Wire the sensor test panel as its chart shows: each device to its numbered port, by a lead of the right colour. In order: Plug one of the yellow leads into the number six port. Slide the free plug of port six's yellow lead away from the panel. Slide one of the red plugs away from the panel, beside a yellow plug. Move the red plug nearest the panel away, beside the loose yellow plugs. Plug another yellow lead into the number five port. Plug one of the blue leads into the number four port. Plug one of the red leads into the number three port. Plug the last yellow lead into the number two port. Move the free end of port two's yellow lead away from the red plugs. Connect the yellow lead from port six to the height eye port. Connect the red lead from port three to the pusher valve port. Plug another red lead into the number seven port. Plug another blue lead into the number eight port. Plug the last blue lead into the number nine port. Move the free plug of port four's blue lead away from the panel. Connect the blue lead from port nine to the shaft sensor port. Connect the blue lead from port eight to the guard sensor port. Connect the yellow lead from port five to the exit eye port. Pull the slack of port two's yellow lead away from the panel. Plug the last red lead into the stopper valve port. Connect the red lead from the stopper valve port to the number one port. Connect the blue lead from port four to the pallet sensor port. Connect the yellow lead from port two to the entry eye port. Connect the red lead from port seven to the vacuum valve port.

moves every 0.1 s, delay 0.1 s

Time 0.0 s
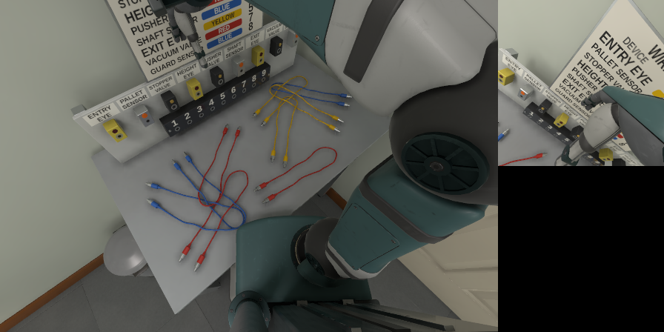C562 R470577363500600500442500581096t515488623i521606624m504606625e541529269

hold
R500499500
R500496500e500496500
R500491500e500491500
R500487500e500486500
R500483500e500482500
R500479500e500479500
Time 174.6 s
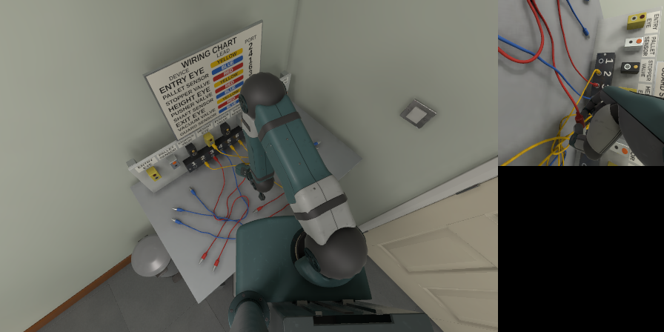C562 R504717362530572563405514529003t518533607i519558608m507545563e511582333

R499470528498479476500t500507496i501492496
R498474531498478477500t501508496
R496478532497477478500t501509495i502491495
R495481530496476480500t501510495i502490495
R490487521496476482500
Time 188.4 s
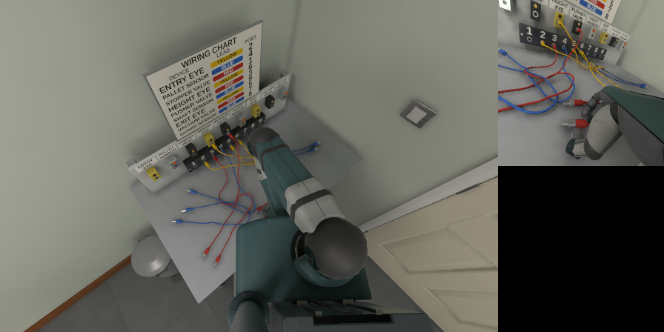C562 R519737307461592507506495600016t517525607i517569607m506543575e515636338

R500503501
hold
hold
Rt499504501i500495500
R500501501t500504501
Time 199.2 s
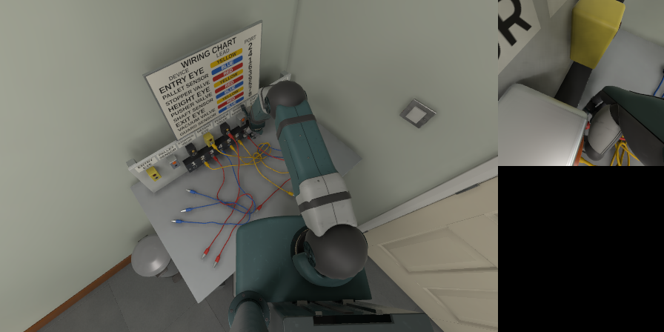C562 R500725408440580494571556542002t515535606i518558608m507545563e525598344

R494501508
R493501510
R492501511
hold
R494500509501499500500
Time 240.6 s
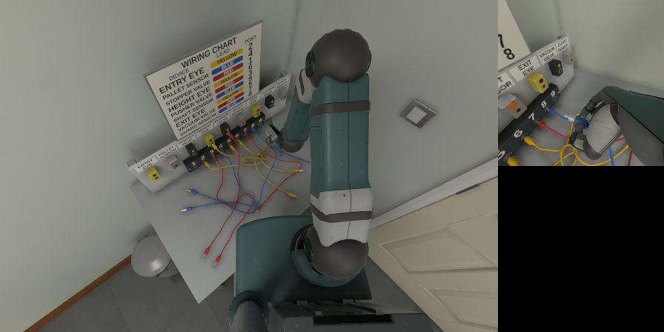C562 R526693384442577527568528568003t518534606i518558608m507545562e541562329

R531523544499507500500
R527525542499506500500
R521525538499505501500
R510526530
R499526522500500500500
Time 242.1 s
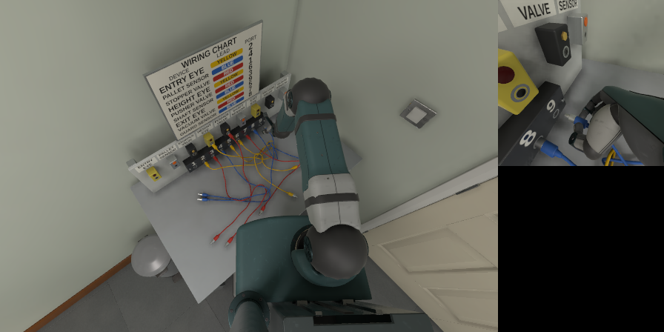C562 R526725419442577526570532564003t518534606i518558608m507545562e540598346

hold
hold
hold
hold
hold
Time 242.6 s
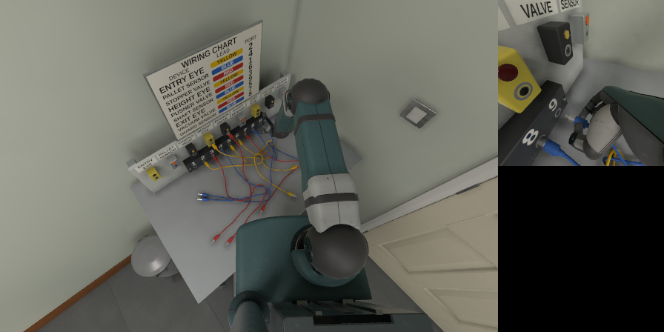C562 R525725419442577526570532564003t518534606i518558608m507545562e539599346

hold
R497500503500498499500
R493499507500497499500
R493499508499498499500
R494499508
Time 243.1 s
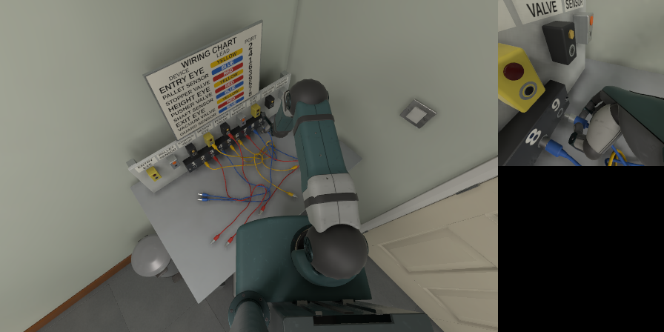C562 R523725420442578524569531565003t518534606i518558608m507545562e539599346

R495500506
R496500505500500500500
R497499504t500502499i501493496
Rt500503499i501492496
Rt501504498i502491495
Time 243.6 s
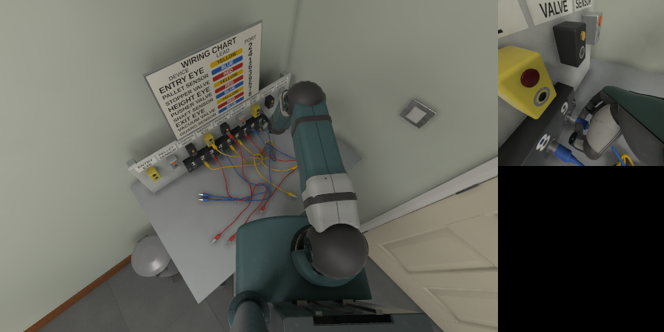C562 R521725423441578523568532566003t518534606i518558608m507545562e537601346

Rt501506498i502490495
Rt501507497i502490494
Ri502489494
hold
hold
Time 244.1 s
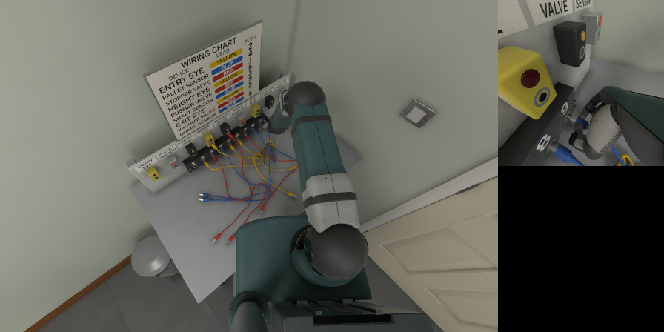C562 R521725423441578523568532566003t518534606i518558608m507545562e537601346

R498499503500500500500t502513494i504484490m500500501
R497499505t502517491i504481487
R495499506t502518490i505480486
R494499507
R493499508500500500500t503518490
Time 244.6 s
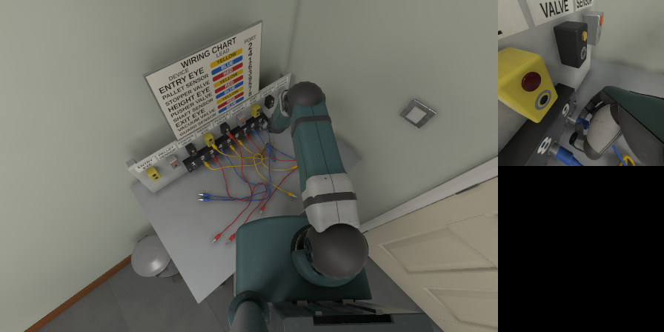C562 R520725424441578523568533565003t518534606i518558608m507545563e537601346

R492499509m500500499
R493499508
R495498506501499500500t503519489i504480487
hold
hold
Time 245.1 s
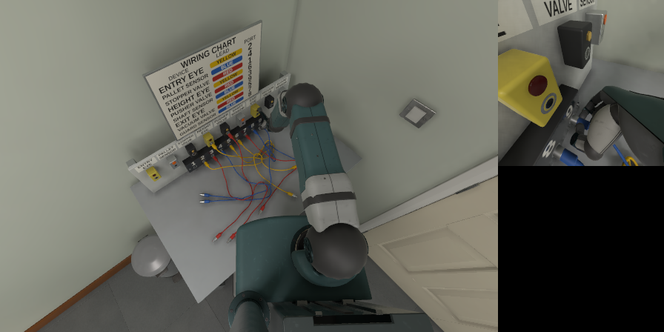C562 R519726425441577522568534565002t516534605i518558608m507545562e536602346

hold
hold
R497499503501500500500t504516492i504482489
R499499501t501507497i501492496
R499499500t500499500i500501500
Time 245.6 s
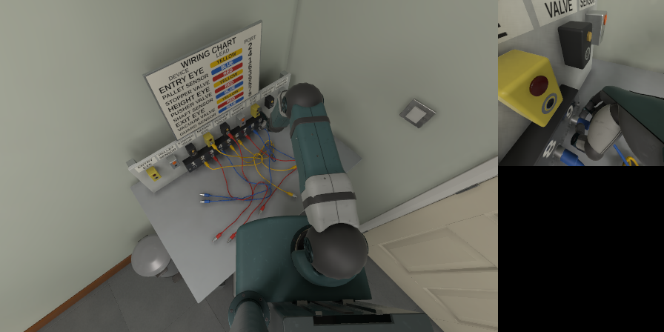C562 R519725425441577523569533565002t516535605i518558608m507545562e536602346

Rt500497501i500503500
Rt500495501i500504499
Rt500492501i499508499m500499504
R501500500t501496500m500498507
Ri499503500m500499508
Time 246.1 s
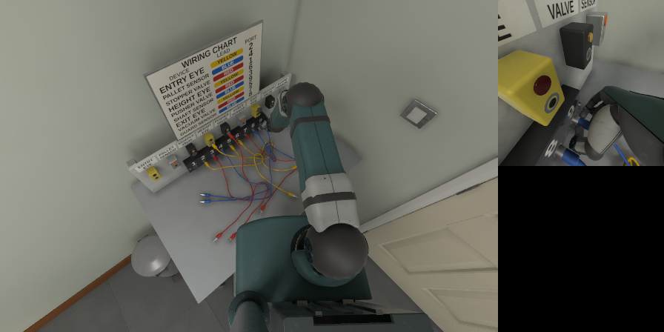C562 R519725425441577523568533565010t515529606i518564608m507545563e537602346

Rm500500506
R499500500t501500500i500499500m500500505
hold
hold
Rm499501502
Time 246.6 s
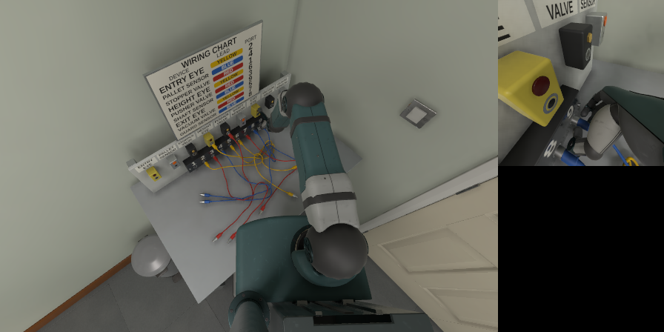C562 R519725425441577523568533565013t517527606i517567608m507543572e537602346

Rm499501502
hold
Rm500501502
Rm500500502
hold
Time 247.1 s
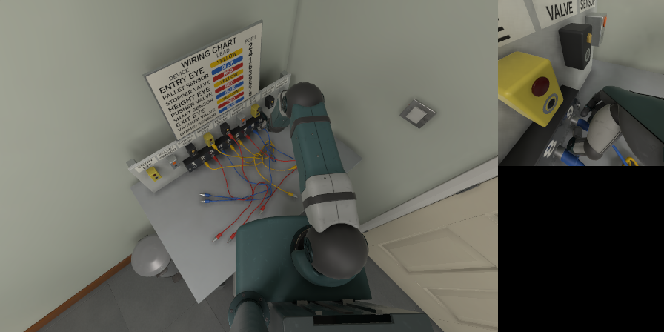C562 R519725425441577523568533565013t517527606i517567608m506544573e537601346

Rm500500502
hold
R501497500
R504491500500501500500m500501502
R507484497m500500501
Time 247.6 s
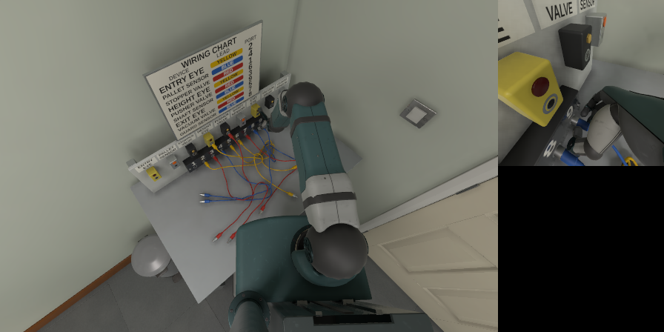C562 R520724425441577523568533565013t517527606i517567608m506543575e537601346

R509477492500501500500m500500499
R504472485501500500500
R495469477502498499500
R483468468503495499500
R473469461504492499500
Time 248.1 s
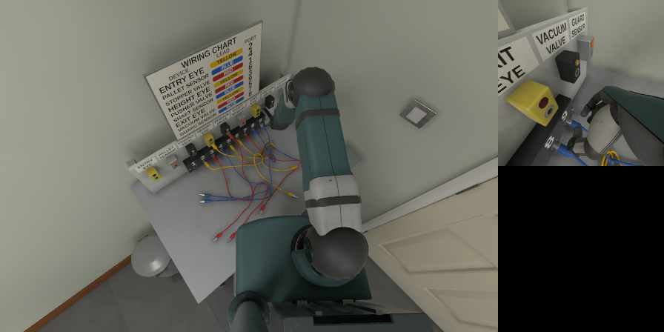C562 R522712419441577525569531566013t517527606i517567608m506544575e538587342

R466471456505489498500
R462475454505488498500
R458480452506487499500
R456485450506486499500
R455491449506485499500
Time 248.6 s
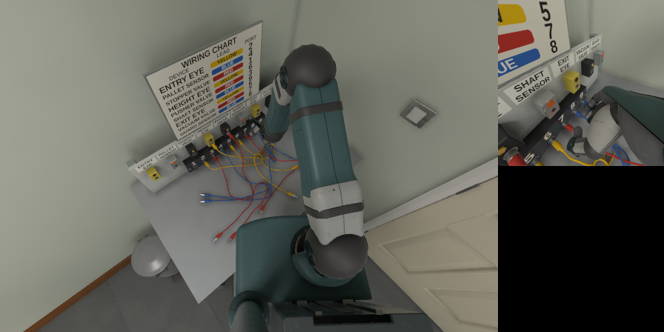C562 R505697396439577521556522580013t517527606i517567608m506544574e529569333

R455496449506485500500
R455501448507484500500
R455506448507483500500
R455512449506483500500
R457518451506483501500
